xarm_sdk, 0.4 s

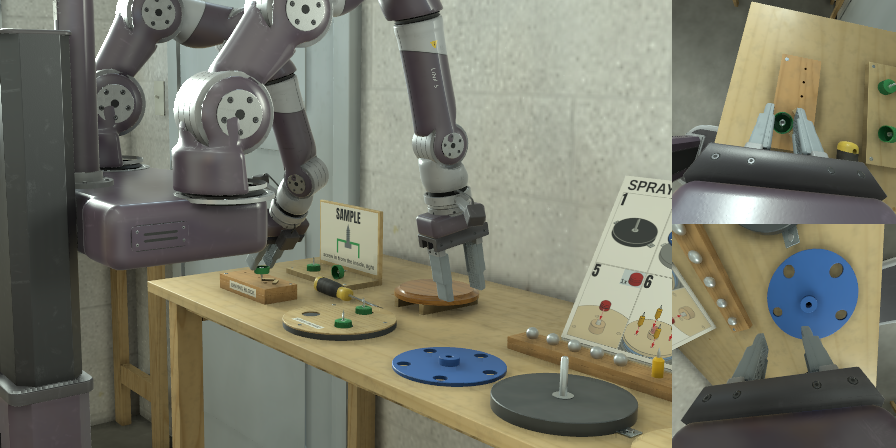R 440 -240 119, 20 -3 -98, -97 14 -20, 48. L 396 267 77, -5 62 -78, 100 3 -4, 28. Base. Camera -526 -1237 447, 58 80 -17, 81 -59 1
right.set_servo_cartesian([440.0, -240.3, 118.6, -168.3, 0.1, -98.0])
right.set_gripper_position(438)
left.set_servo_cartesian([396.1, 266.8, 76.6, -176.8, -38.4, 89.4])
left.set_gripper_position(257)
base.move(0.0, 0.0, 0.0)

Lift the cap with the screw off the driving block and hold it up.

right.set_servo_cartesian([517.7, -251.2, 126.1, -138.6, 0.0, -97.9])
left.set_servo_cartesian([345.1, 208.8, 95.5, -161.0, -17.8, 89.6])
left.set_gripper_position(204)
